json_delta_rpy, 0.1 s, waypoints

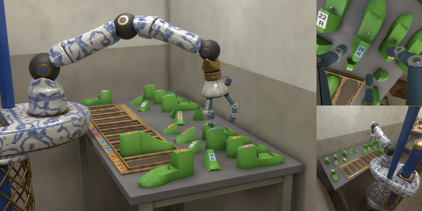R 574 -383 969, 12 -8 -99, -17 -98 6, 81, tips 0 -56 147, 39 22 147, -39 22 146. Base. Camera -328 -1631 1456, 45 85 -27, 88 -47 -2

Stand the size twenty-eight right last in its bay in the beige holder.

{"arm": {"position": {"x": 26.6, "y": -8.6, "z": -3.2}, "rotation": {"roll": -0.4, "pitch": -1.0, "yaw": 0.1}, "thumb": {"thumb_x": 0.0, "thumb_y": -0.7, "thumb_z": 0.0}, "index": {"index_x": 0.1, "index_y": -0.4, "index_z": -0.2}, "middle": {"middle_x": -0.6, "middle_y": 0.7, "middle_z": 0.0}}}
